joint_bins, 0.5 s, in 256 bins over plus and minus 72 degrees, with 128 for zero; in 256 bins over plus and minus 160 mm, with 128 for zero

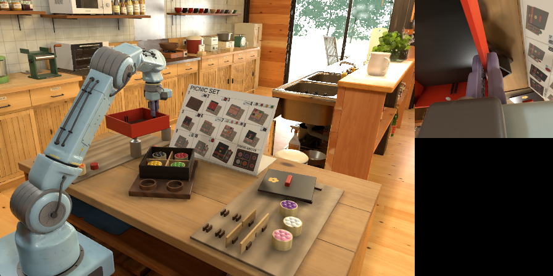R joints 6 34 32 72 -47 95 -83, 613 119 187, -1 -2 -100, 98 -17 -1, 4. Torso joints 402. Base. Camera -310 -752 563, 78 52 -36, 56 -83 2

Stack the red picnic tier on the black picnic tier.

155 122 141 146 127 117 61 0 128 128 128 128
